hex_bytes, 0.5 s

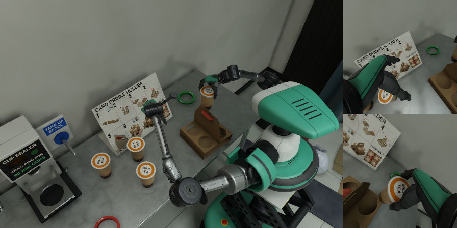R 210 998 1010, -3 100 -1, -71 -2 71, 82, tips 16 -1 125, 24 97 125, 6 94 126, -11 43 56, -22 42 51. L -52 934 797, 28 94 19, 54 0 -84, 96, tips 14 11 123, 26 -111 122, 4 -117 124, -13 -115 118, -31 -109 99. Base. Camera 1233, 1 76 65, 100 -1 0

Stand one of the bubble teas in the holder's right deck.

9C361292D7FC80C7E44D18008008007F37F480C8057FE80C800800800800800800800800800800800800000800800800800800800800800800800800800800800800800800800
